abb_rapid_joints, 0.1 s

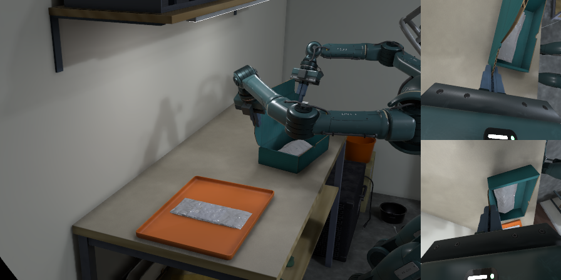R joints 106 36 -105 66 -51 76 -62, 579 -169 171, 1 47 -88, -100 3 1, 2. L joints 89 37 -76 67 -72 87 -56, 577 173 167, 1 -47 -88, -100 -4 1, 2. Torso joints 332. Base. Camera -231 1622 738, 53 -77 -36, -82 -57 1
T_ROB_R: MoveAbsJ [105.5,35.7,-105.4,66.1,-51.1,76.1,-62.5], vmax, fine, tool0;
T_ROB_R: g_MoveTo 2.2;
T_ROB_L: MoveAbsJ [89.4,36.8,-76.1,67.3,-72.0,87.1,-55.8], vmax, fine, tool0;
T_ROB_L: g_MoveTo 2.2;
Set_torso [332.3];
Set_base [0.0,0.0,0.0];

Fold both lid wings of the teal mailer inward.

T_ROB_R: MoveAbsJ [107.5,38.3,-106.7,72.1,-52.8,71.6,-53.4], vmax, fine, tool0;
T_ROB_R: g_MoveTo 0.4;
T_ROB_L: MoveAbsJ [90.3,39.8,-77.7,73.1,-72.6,83.2,-46.8], vmax, fine, tool0;
T_ROB_L: g_MoveTo 0.1;
Set_torso [328.9];
Set_base [0.0,-0.2,0.0];
